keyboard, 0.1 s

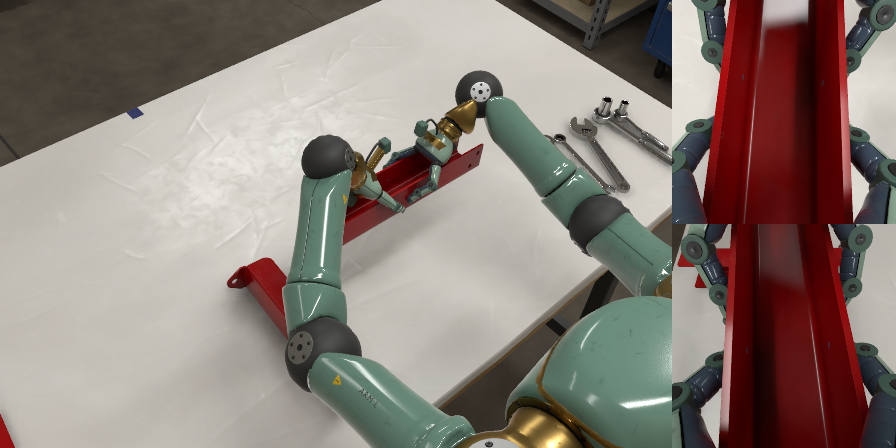R 137 868 887, -61 62 -50, -63 -1 77, 42, tips 0 -25 96, 0 28 97. L 115 870 869, 50 76 42, 65 -2 -76, 49, tips 0 29 97, 0 -31 97. Camera 1043, 4 73 68, 100 -5 0

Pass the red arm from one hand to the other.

R> x15 L> x28 thumb 0 -13 -3 index 0 22 -4
